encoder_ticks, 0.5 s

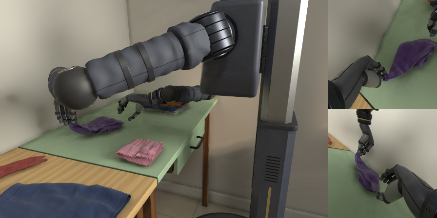R joints 23 25 -69 119 -36 -71 70, 483 -5 862, 59 10 -80, 79 14 60, 36, tips 15 21 124, 21 72 125, 4 72 125, -13 73 122, -27 75 109. L joints 68 44 -76 86 75 -50 -2, 616 168 875, 0 0 -100, -74 68 0, 0, tips 15 -48 121, 23 -59 127, 3 -53 125, -12 -49 122, -28 -50 109. Torso joints 684. Base. Camera -70 824 1201, 39 -87 -31, -92 -39 -4
2315,2330,1266,3402,1637,1243,2843,36,15,21,124,21,72,125,4,72,125,-13,73,122,-27,75,109,2818,2545,1179,3032,2905,1478,2030,0,15,-48,121,23,-59,127,3,-53,125,-12,-49,122,-28,-50,109,684,0,0,2048

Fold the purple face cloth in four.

2289,2300,1252,3338,1539,1262,2904,36,15,21,124,21,72,126,4,72,126,-13,73,122,-27,75,109,2818,2545,1179,3032,2905,1478,2029,0,21,-78,102,20,-32,114,5,-43,119,-12,-50,122,-28,-51,109,684,0,0,2048
